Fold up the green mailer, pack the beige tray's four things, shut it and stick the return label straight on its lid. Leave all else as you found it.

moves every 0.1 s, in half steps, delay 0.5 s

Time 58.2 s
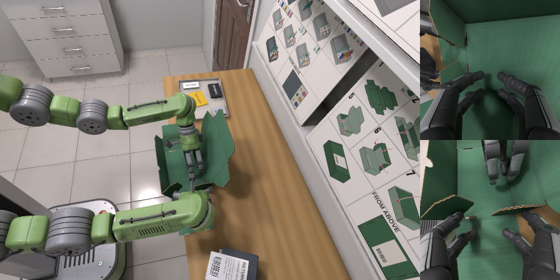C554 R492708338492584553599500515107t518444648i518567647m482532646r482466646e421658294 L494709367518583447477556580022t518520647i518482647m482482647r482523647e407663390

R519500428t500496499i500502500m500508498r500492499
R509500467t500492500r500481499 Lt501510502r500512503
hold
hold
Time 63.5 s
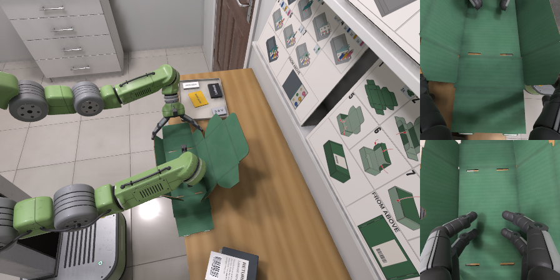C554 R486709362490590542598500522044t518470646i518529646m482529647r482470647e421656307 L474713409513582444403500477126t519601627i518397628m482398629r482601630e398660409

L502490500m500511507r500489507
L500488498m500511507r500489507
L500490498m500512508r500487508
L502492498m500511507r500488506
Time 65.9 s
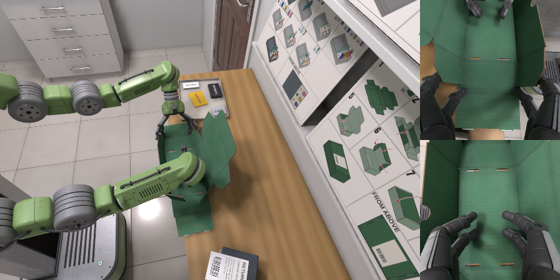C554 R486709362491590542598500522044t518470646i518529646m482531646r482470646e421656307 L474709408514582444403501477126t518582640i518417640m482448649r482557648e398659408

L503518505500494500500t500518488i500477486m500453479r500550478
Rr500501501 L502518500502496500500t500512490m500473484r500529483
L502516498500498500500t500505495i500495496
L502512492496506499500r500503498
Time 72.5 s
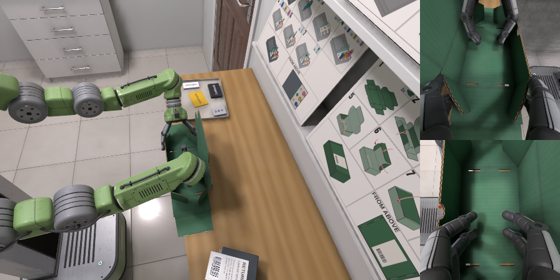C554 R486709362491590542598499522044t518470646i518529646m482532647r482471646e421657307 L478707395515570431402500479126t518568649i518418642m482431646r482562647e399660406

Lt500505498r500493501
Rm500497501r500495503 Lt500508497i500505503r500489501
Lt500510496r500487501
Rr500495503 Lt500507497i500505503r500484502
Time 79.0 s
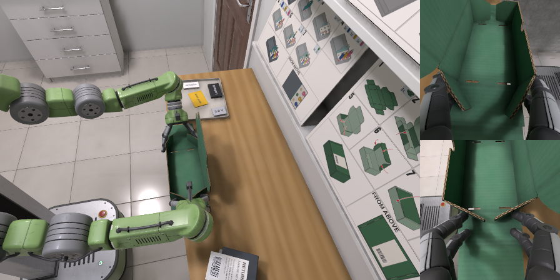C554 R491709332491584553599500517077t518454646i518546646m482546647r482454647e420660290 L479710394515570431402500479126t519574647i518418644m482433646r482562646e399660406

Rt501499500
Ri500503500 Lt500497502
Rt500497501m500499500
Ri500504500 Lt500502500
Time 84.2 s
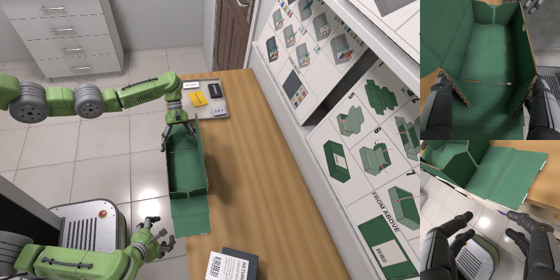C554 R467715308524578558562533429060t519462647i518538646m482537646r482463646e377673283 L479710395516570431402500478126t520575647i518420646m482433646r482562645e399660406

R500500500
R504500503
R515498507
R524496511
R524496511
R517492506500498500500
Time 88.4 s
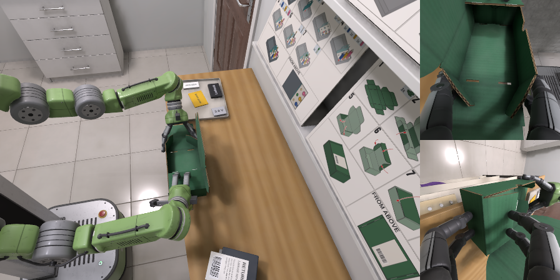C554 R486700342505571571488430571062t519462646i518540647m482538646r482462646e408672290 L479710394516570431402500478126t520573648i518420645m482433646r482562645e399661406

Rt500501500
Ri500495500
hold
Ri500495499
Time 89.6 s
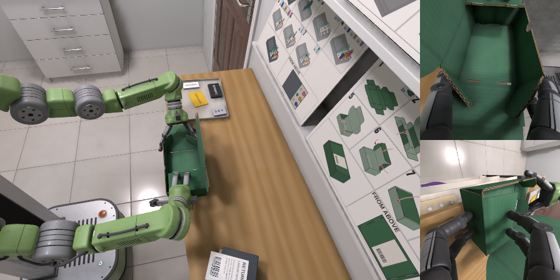C554 R486700342506571570488430571061t519461647i518538646m482538646r482462646e408672290 L479710394516571431402500478126t520584642i518420646m482433646r482563645e399661406

Rt501501500
hold
Lt503510495
Rt500501501 Lt504514493
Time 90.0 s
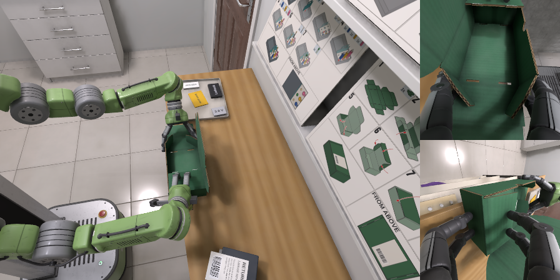C554 R486700342506571570488430571060t518462646i518538646m482538646r482462646e408672290 L479710394516570431402500478126t516571647i518420646m482433646r482563645e399661406

Lt505514492
Ri500497500 Lt501503498
Rt500502500 Lt498494503
R498502500t500501500i500499500m500497500r500503500 Lt497491505
R498504498502500500500m500491500r500509500
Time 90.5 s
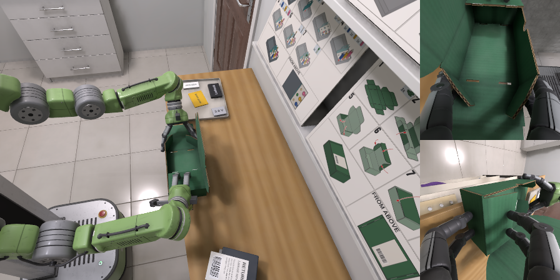C554 R486700342506571570488430571060t518462646i518538646m482538646r482462646e408672290 L479710394516570431402500478126t518575646i518420646m482433646r482563645e399661406

R499504494504500501500i500499500m500488500r500512500
R500504492506500501500t500506499i500491499m500493499r500507499 Lt499495502
R500502490t500507499i500489499m500496499r500504499 Lt499494503
R499498494494500499500 Lt499493503
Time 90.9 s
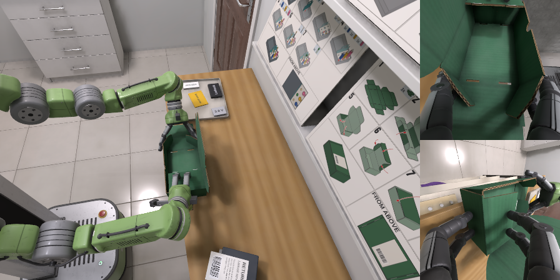C554 R486700342506571570488430571060t518462647i518538646m482538646r482462646e408672290 L479710394516571431402500478126t520583642i518420646m482433646r482563645e399661406

R498496498482500496500 Lt499494503
R500498502476500495500 Lt500497502
R499502506475500495500
R499506506473500494500
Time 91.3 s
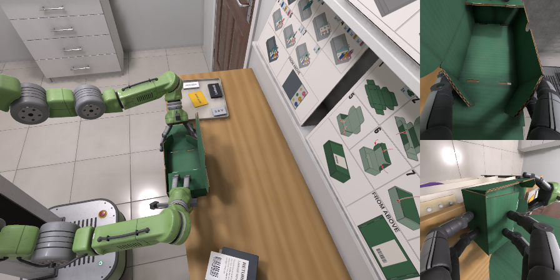C554 R486700341505569573489428569056t518465647i518537646m482530646r482472646e408672289 L479710394516570431402500478126t518579644i518420646m482433646r482563645e399661406

R497504504480500496500
hold
hold
R500500500 L498500500500500500500
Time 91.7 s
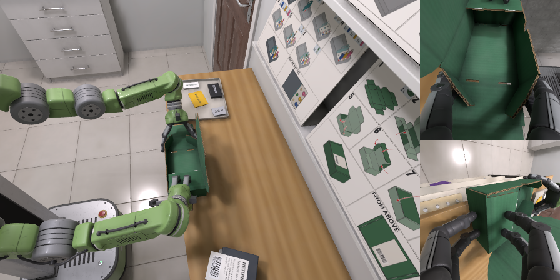C554 R486700341507577564487437577048t518469646i518533646m482528646r482473646e408671290 L479710394516570431402500478126t518575646i518420646m482433646r482562645e399661406

hold
L498500498
Lt501506496r500495501
Lt502511493r500494501
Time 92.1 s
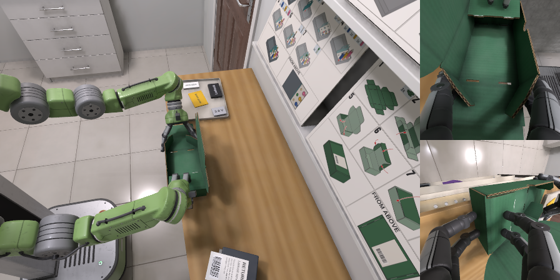C554 R486700341509583555486446583046t518469646i518531646m482528646r482473646e408670293 L479710395516570431402500478126t518576647i518420646m482433646r482562645e399661406

Ri500498500 Lt502514491
R496504499494500499500 L496506497t501505497m500501500r500493501
R496508501484500497500 L493512494t500495503
R495512505476500495500 L491514494502502500500t499491505i500502501
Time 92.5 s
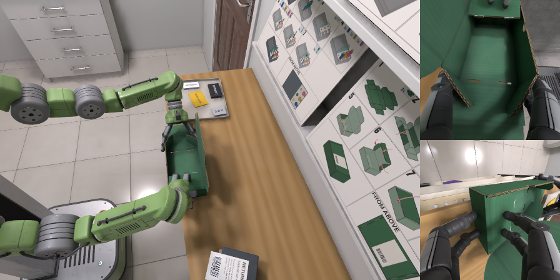C554 R486700341508583555486446583046t518469646i518531646m482528646r482473646e408670293 L479710395515570431402500478126t518575647i518421646m482434646r482562646e399661406

R496516507473500494500
R499520506478500496500 Lt499497502r500495501
R500524502486500497500t500506499i500492499m500494499r500506499 Li500505502m500503501
R498528500498500500500 Lt500499501
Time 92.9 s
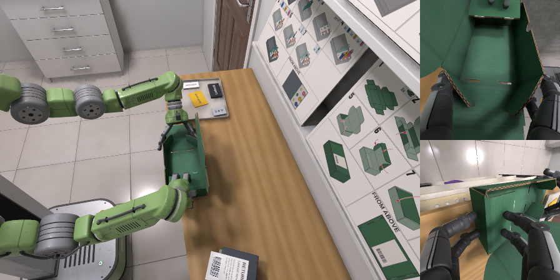C554 R486701341509585552486449585046t518469646i518531646m482528646r482473646e408670293 L479710395516570431402500478126t520587639i518421646m482434646r482562646e399661406

R498530498510500502500t500506499i500492499m500494499r500506499 Lt500497502
R499522496512500502500t500504500i500493500m500494500r500505500 Lt500496502
R501510496t500505500i500492499m500492499r500506499 Lt500496502
Rt500506500i500492499m500491499r500507499
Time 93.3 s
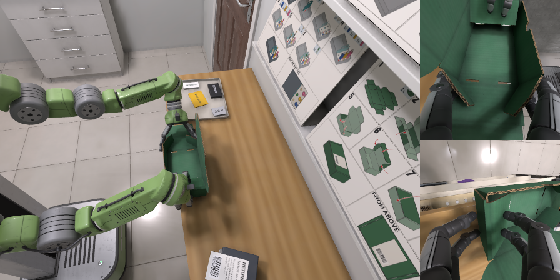C554 R486704342512592538484464592046t518469646i518531646m482528646r482473646e408669297 L479710394515571431402500478126t519579644i518420645m482432645r482560645e399661406

Rt500507499i500491498m500490498r500509498
Rt500508498i500491498m500489497r500510497
Rt500509498i500491498m500489497r500512497
Rt500509497
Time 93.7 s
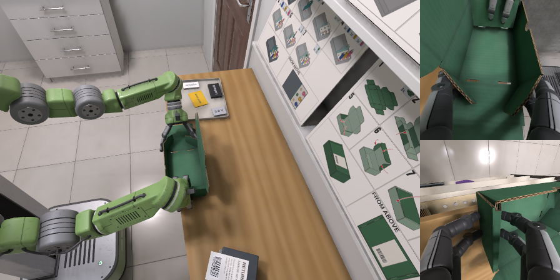C554 R486709341511590542485460590031t518476645i518523645m482523645r482479645e407671296 L479710395516571431402500478126t518578645i518420645m482433646r482561645e399661406

R499496506488500498500t500511497i500494499m500491497r500514496
R498494508457500491500t500511496i500496499m500492497r500514495
R498492508439500488500t500513496i500493498m500489496r500517494
R499494504451500490500i500491497m500488496r500517493
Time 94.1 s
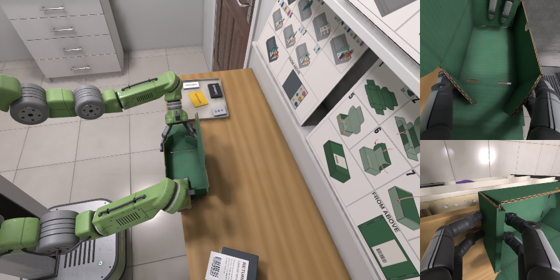C554 R486709341511590542485460590019t518480645i518515644m482515644r482483644e407672296 L479710395516571431402500478126t518578645i518420645m482433646r482561645e399661406

R500496498471500494500t500510496i500490496m500488495r500518492
R501496496486500497500t500509496i500490496m500488495r500518491
R501496494t500509495i500488494m500486494r500519490
R502494492t500510495i500487494m500485494r500520490
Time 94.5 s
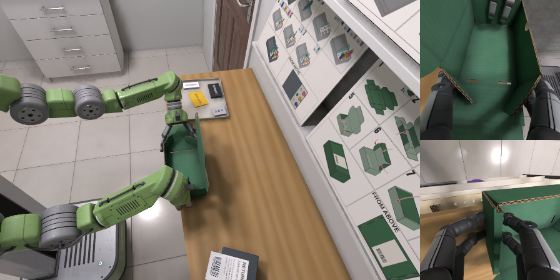C554 R486709340514596522484480597010t518485644i518511643m482511643r482487644e407670299 L479710395516571431402500478126t518578645i518420645m482433646r482561645e399661406

R502490492t500511495i500485493m500484493r500521489
R502490492i500484492m500482491r500521488
Rt500512494i500483491m500480490r500522487
R501500496i500481491m500479490r500523487
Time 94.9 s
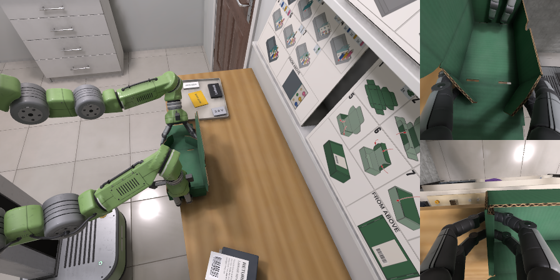C554 R486709340517598503483499599005t518489644i518510643m482509643r482489644e408668306 L479710395516570431402500478126t518578645i518420646m482433646r482561645e399662406

R500506498t500513493i500480490m500478489r500524486
R500508498t500514492i500479489m500477488r500525484
R500506500t500515492r500527484
R500502500i500478488m500476487r500528483
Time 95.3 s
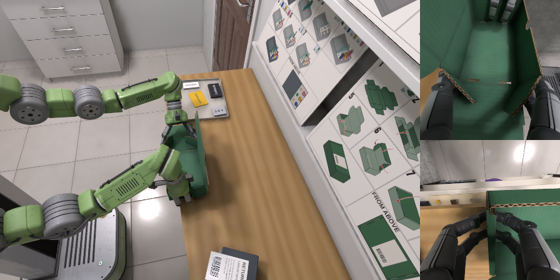C554 R486708339518598504483499599004t518490644i518510643m482510643r482490644e408668305 L479710394516570431402500478126t518578645i518421646m482433646r482561645e399662406

Ri500479489m500477488r500527483
Rt500511494i500484492m500482491r500523487
hold
Rt500510495i500485494m500484493r500521488
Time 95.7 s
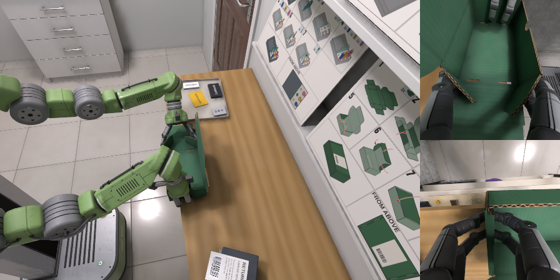C554 R486710339518598503483500599004t518490643i518510643m482509643r482490644e408668305 L479710394516570431402500478126t518578645i518421646m482433646r482561645e399662406

Rt500513493i500482491m500480490r500525485
Rt500516491i500478488m500477487r500528482
R500498500t500518490i500475486m500473485r500531479
Rt500514492i500481490m500479489r500526484
Rt500510495i500486494m500484493r500521488
hold
Rr500522487 Lt500501500i500507504r500495501
Rt500513493i500482491m500480490r500525484 L499502494500506500500t500500499i500503501m500501500r500498500
R498498498t500516492i500479489m500477488r500528482 L506488489502510500500t500499500i500499499m500499500r500501500
R500498492t500518490i500475486m500474485r500531479 L507486495506510501500t500501500i500498499m500499500
R503498484502498500500 L501490506512504500500t500502499i500497499m500498500r500502500
R506498473500496500500 L494496507516500501500t500503498i500497499m500497500r500503500
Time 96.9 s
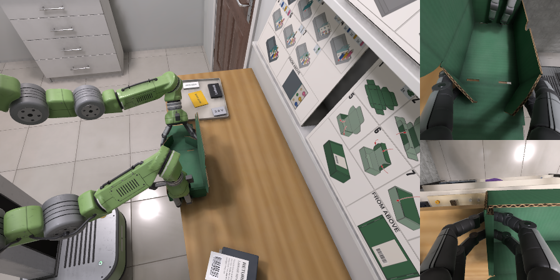C554 R486710339518598503483500599004t518490644i518509643m482509643r482490644e408668305 L479710394516571431402500478126t518578645i518421646m482433646r482561645e399662406

R510498463500496500500t500516491i500477488m500476487r500530480 L494500501518498502500t500503497i500497498m500493500r500507500
R509498465500496500500t500510495i500486494m500484493r500523487 L496502497518498504500t500503498i500498499m500490499r500512501
R508500473m500485493r500522487 L498502498516498503500t500499500i500501500r500514499
R503500486 L498502500512498502500t500497502i500504501m500497499r500509499
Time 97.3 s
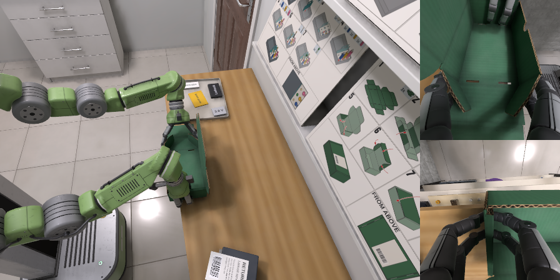C554 R487710339518598503483499599004t518490643i518509643m482509643r482490644e408668305 L480709394512572432402500482126t518578645i518420645m482433646r482562645e401659406

Rm500484493 Lt500496502i500505501
R498498498 Li500503500
L496498499
hold
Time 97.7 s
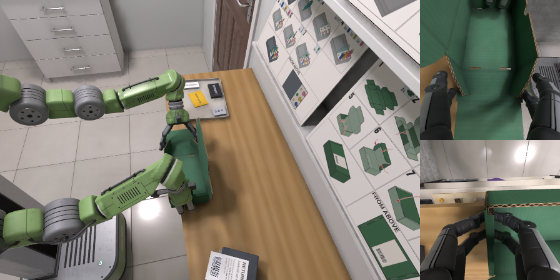C554 R488709333517598504481499598004t518490644i518509643m482509643r482490644e409669302 L479709395512579440402501481126t518582642i518417644m482427645r482567645e400660403

hold
hold
R496500499 L496498499
hold
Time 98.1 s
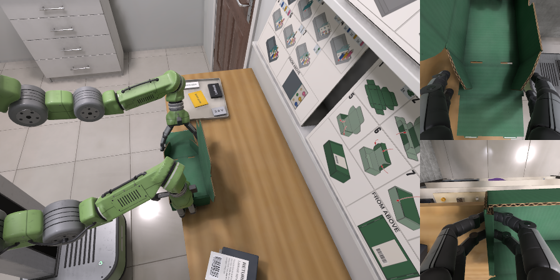C554 R489709331517598504480499598004t518489644i518509643m482510643r482490644e409669302 L479709395511583445402500480126t518578644i518422645m482422644r482578645e400660402

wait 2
L496498499t500499501i500502501m500501501r500496502
L496498501502500500500t500493502i500508502m500507502r500491502
L495498503t500488502i500513502m500512502r500486502
L496498501502500500500t500489502m500511502
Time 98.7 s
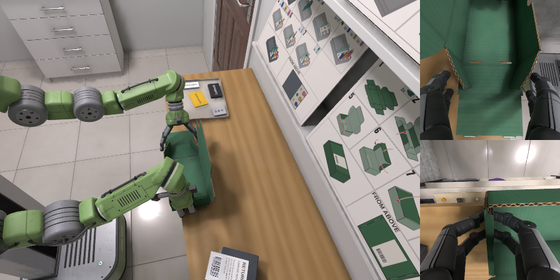C554 R489710331517598504480499598004t518489644i518509643m482510643r482490644e409669302 L479709395511583445402500480126t518578644i518422644m482422644r482578645e399660402

L496498499i500510501m500511501r500489500
L499498496t500497500i500512500m500512500r500489500
L499498494t500493500i500512500m500511500r500489500
L499498494t500492500i500511500m500511500r500489500
L499498494t500491500i500497500m500511500r500490500
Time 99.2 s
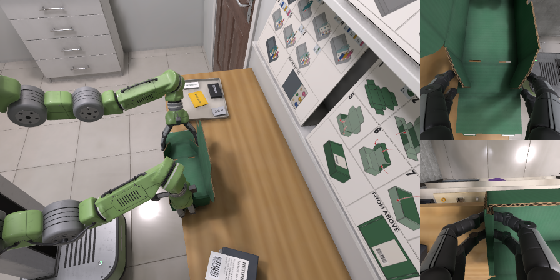C554 R489710331517598504480499598004t518489644i518509643m482510643r482490644e409669302 L479709396511584446402500480126t518572646i518429646m482428646r482570647e399660402

Ri500486494r500523486 L500498492t500498500m500504500r500496500
Lt500506500m500504500r500496500
Lt500498501i500509501m500507500r500493500
Lt500482500i500530499m500525497r500475497
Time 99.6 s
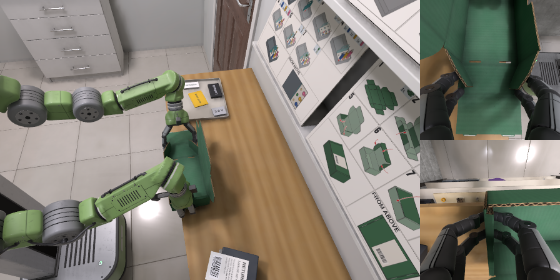C554 R489710331517598504480499598004t518489644i518509643m482510643r482490644e409669302 L479709395511584447402500480102t518562647i518444647m482444647r482555647e399660402

Lt500467498i500546494m500540491r500460491
Lt500468497i500544492m500539490r500461489
Li500533490m500529490r500471490
L498498498t500474492i500526490m500523492r500477492
